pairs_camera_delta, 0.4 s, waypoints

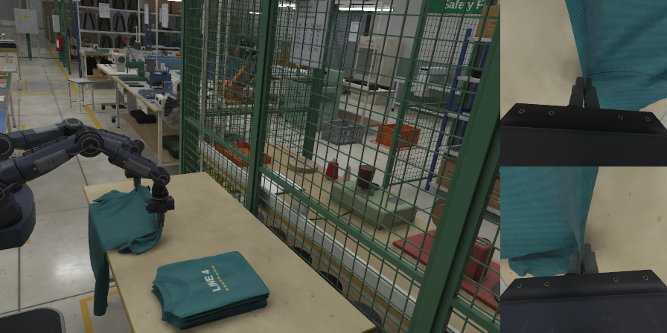R -387 250 1642, -8 93 35, 87 -11 48, 3. L -581 114 1963, -8 93 35, -87 11 -48, 3. Base. Camera 904, 8 -93 -35

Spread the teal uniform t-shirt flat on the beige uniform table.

R: position x=+0 y=+0 z=+0 grip=-1 | L: position x=+0 y=+0 z=+0 grip=-1 | base forward=+0 left=+0 turn_left=+0.0
